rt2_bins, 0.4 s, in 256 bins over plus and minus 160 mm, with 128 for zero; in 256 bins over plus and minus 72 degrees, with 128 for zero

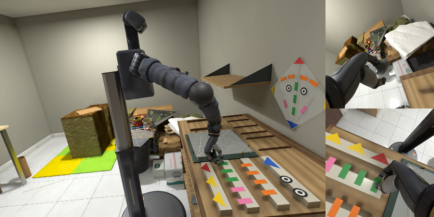R 393 -353 893, 39 -42 -82, -86 16 -49, 2, tips 15 35 125, 16 59 126, 6 44 74, -10 40 66, -21 39 60. L 400 440 1143, 0 0 -100, 0 -100 0, 33, tips 15 -23 125, 24 -71 126, 6 -71 125, -10 -40 66, -21 -39 59. Base. Camera 19 -1043 1427, 15 95 -27, 98 -18 -11

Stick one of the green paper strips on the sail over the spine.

0 128 128 131 128 128 128 255 128 132 128 129 124 128 128 128 128 128 128 128 128 128 128 128 128 128 128 128 128 168 128 128 128 128 128 128 128 128 128 128 128 128 128 128 128 128 128 128
